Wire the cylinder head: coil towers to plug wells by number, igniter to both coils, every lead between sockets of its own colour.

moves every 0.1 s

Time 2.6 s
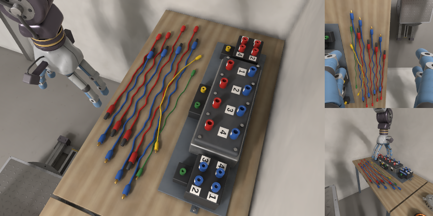C557 R448626344500600500407500536126t518426647i518574647m482574647r482426647e376501352

hold
B504500497
B514500488
B528499476
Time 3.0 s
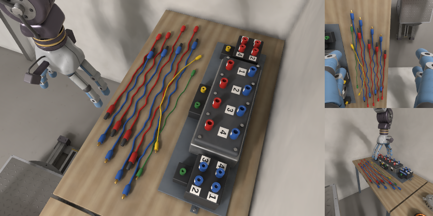C557 R449626344500600500407500538126t518426647i518574647m482574647r482426647e377501353

B542499464
B554501455
B562503449
B566504445
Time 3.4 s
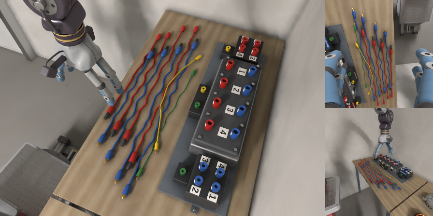C557 R459626348500600500413500549126t518426647i518574647m482574647r482426647e387501364

B566506444
B562509447
B555511453
B545511461
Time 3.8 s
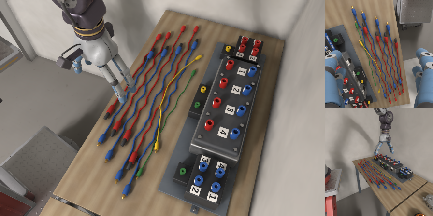C557 R466626351500600500421500561126t518426647i518574647m482574647r482426647e399501378

B533508471
B519505483
hold
hold
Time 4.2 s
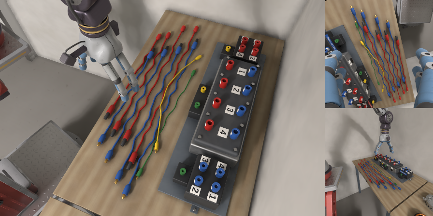C557 R468626352500600500424500565126t518426647i518574647m482574647r482426647e403501383

hold
hold
hold
R504498506t500501500i500499500m500499500r500501500
R509497513501501500500t500505500i500495500m500495500r500505500
